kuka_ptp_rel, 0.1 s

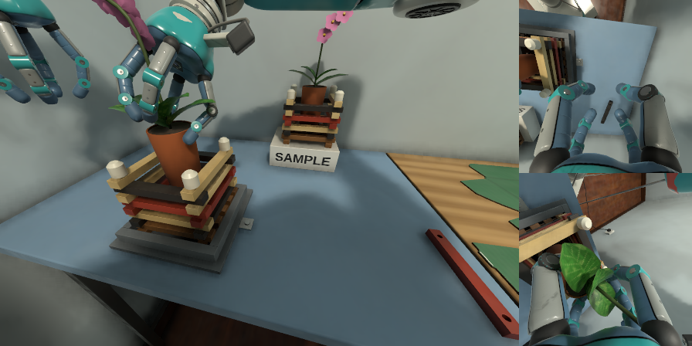R joints 79 44 -70 95 124 -66 -17, 402 -22 184, -34 59 -73, 35 81 48, 45, tips 0 -46 123, 6 0 116, 0 13 120, -45 0 123. L joints 112 33 -106 70 -58 74 151, 540 102 205, 0 0 -100, -19 98 0, 44, tips 0 29 124, 28 0 123, 0 -28 123, -28 0 123. Torso joints 430. Base. Head -27 33. Camera 156 -41 243, 74 -39 -54, -46 -89 0

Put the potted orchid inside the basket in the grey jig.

R: PTP_REL {A1 -0.35, A2 -0.16, A3 -0.10, A4 -0.17, A5 -0.24, A6 0.12, A7 -0.25}
R: GRIP(30.1)
L: PTP_REL {A1 -0.03, A2 -0.10, A3 0.01, A4 -0.16, A5 0.01, A6 0.05, A7 -0.05}
